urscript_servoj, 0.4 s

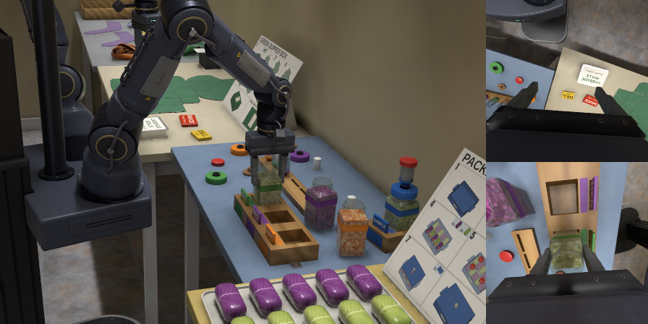R joints 30 19 20 111 -34 52 -66, 399 -318 96, 0 0 -100, -97 24 0, 58. L joints -21 -6 -10 107 -21 84 14, 328 256 286, 0 0 -100, 0 100 0, 110. Torso joints 501. Base. Camera -404 -1517 742, 48 79 -39, 86 -51 3
servoj([0.5205, 0.3364, 0.3454, 1.9412, -0.5936, 0.9007, -1.1491]) # right
rq_move(121) # right
servoj([-0.3631, -0.1096, -0.1827, 1.8632, -0.3667, 1.4610, 0.2366]) # left
rq_move(0) # left
set_torso([0.501])
set_base([0.000, 0.000, 0.0000])

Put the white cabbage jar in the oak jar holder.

servoj([0.5237, 0.3351, 0.3462, 1.9401, -0.5886, 0.9016, -1.1551]) # right
rq_move(80) # right
